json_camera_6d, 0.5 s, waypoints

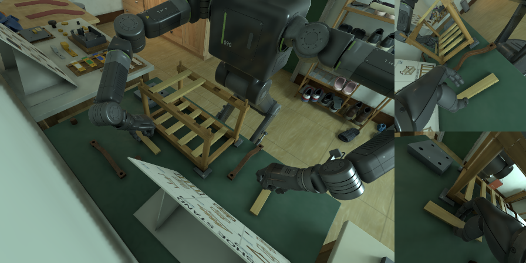R -213 17 789, -6 66 75, 72 -49 49, 22, tips 15 27 124, 24 64 126, 6 64 125, -10 41 62, -20 39 55. L 238 174 646, -7 66 75, 78 51 -37, 36, tips 15 -21 124, 24 -72 126, 6 -72 125, -10 -40 66, -21 -39 60. Base. Camera 635, 7 -66 -75
{"right": {"position": [-0.213, 0.017, 0.789], "rotation": [-0.690, -0.574, 0.442, 0.721, -0.490, 0.489], "gripper": 0.022, "thumb": [0.015, 0.027, 0.124], "index": [0.024, 0.064, 0.126], "middle": [0.006, 0.064, 0.125], "ring": [-0.010, 0.041, 0.062], "little": [-0.020, 0.039, 0.055]}, "left": {"position": [0.238, 0.174, 0.646], "rotation": [0.622, -0.560, 0.548, 0.780, 0.506, -0.368], "gripper": 0.036, "thumb": [0.015, -0.021, 0.124], "index": [0.024, -0.072, 0.126], "middle": [0.006, -0.072, 0.125], "ring": [-0.010, -0.040, 0.066], "little": [-0.021, -0.039, 0.060]}, "base": [0.000, 0.000, 0.000]}

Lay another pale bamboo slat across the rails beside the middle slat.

{"right": {"position": [-0.211, 0.007, 0.773], "rotation": [-0.681, -0.584, 0.442, 0.729, -0.480, 0.488], "gripper": 0.007, "thumb": [0.016, 0.038, 0.122], "index": [0.023, 0.058, 0.124], "middle": [0.007, 0.060, 0.124], "ring": [-0.010, 0.041, 0.058], "little": [-0.021, 0.040, 0.051]}, "left": {"position": [0.239, 0.173, 0.646], "rotation": [0.610, -0.571, 0.550, 0.790, 0.497, -0.360], "gripper": 0.037, "thumb": [0.015, -0.021, 0.124], "index": [0.024, -0.072, 0.126], "middle": [0.006, -0.072, 0.125], "ring": [-0.010, -0.040, 0.065], "little": [-0.021, -0.039, 0.059]}, "base": [0.000, 0.000, 0.000]}
